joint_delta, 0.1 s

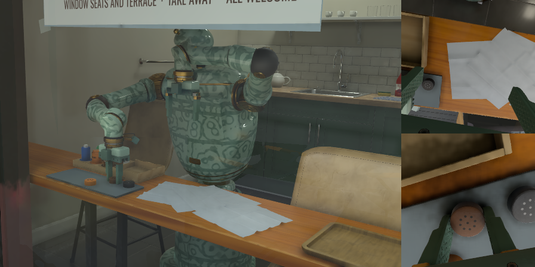R joints 92 17 -85 85 111 -109 103, 553 -51 20, -1 0 -100, 0 100 0, 39. L joints 136 37 -91 124 154 -110 123, 394 120 254, 0 0 -100, 0 100 0, 110. Torso joints 176. Base. Camera 1525 1072 474, -78 -60 -19, -61 79 4

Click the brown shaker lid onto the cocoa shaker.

R522502499510528486515490 L500500500501500500500500 B500500500
